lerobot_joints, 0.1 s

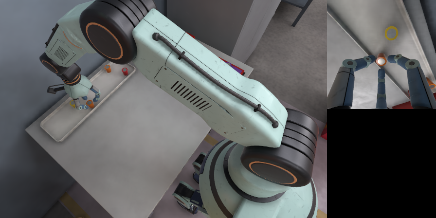R joints -10 52 75 -2 46 77, 584 103 827, 0 0 -100, 41 -91 0, 34, tips 0 -25 147, 21 13 147, -22 13 147. Torso joints 285. Base. Camera 84 231 1514, 30 -37 -88, -79 -61 -1
{"j1.pos": -9.5, "j2.pos": 51.9, "j3.pos": 75.1, "j4.pos": -1.6, "j5.pos": 45.8, "j6.pos": 76.7, "grip.pos": 24, "thumb_x.pos": 0.0, "thumb_y.pos": -24.9, "thumb_z.pos": 147.0, "index_x.pos": 21.4, "index_y.pos": 12.6, "index_z.pos": 146.6, "middle_x.pos": -21.8, "middle_y.pos": 12.5, "middle_z.pos": 146.5, "t1.pos": 285.4, "forward.pos": 0.0, "left.pos": 0.0, "turn_left.pos": 0.0}

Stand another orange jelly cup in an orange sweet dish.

{"j1.pos": -9.5, "j2.pos": 52.8, "j3.pos": 74.9, "j4.pos": -1.7, "j5.pos": 44.9, "j6.pos": 76.7, "grip.pos": 21, "thumb_x.pos": 0.0, "thumb_y.pos": -21.4, "thumb_z.pos": 146.0, "index_x.pos": 18.4, "index_y.pos": 10.6, "index_z.pos": 145.6, "middle_x.pos": -18.8, "middle_y.pos": 11.0, "middle_z.pos": 145.5, "t1.pos": 285.4, "forward.pos": 0.0, "left.pos": -0.1, "turn_left.pos": 0.0}
